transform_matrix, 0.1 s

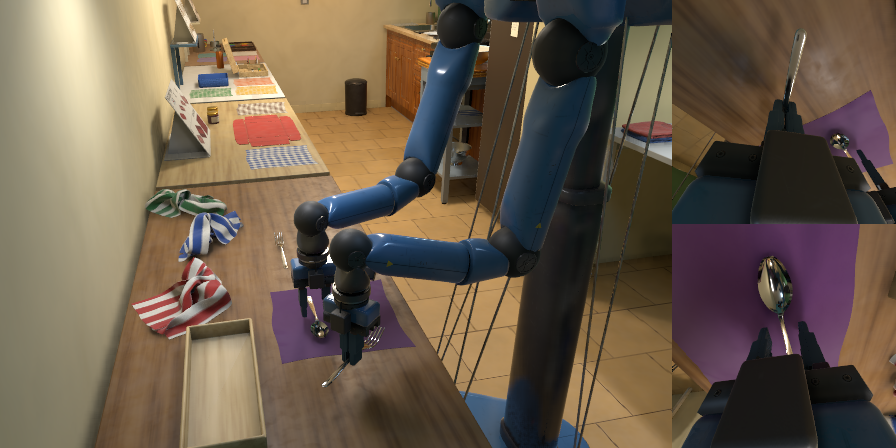R 485 3 831, 0 0 -100, 100 -1 0, 40. L 452 229 867, 0 0 -100, 68 -73 0, 7. Base. Camera 647 1065 1540, -18 -89 -42, -98 21 -2
right matrix: 0.008 1.000 0.003 0.485 1.000 -0.008 0.005 0.003 0.005 0.003 -1.000 0.831; gripper: 0.040
left matrix: 0.735 0.678 0.000 0.452 0.678 -0.735 0.004 0.229 0.003 -0.003 -1.000 0.867; gripper: 0.007
base: 0.000 0.000 0.000

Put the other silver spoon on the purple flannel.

right matrix: 0.008 1.000 0.003 0.485 1.000 -0.008 0.005 -0.001 0.005 0.003 -1.000 0.848
left matrix: 0.673 0.740 0.000 0.452 0.740 -0.673 0.004 0.224 0.003 -0.003 -1.000 0.867; gripper: 0.005
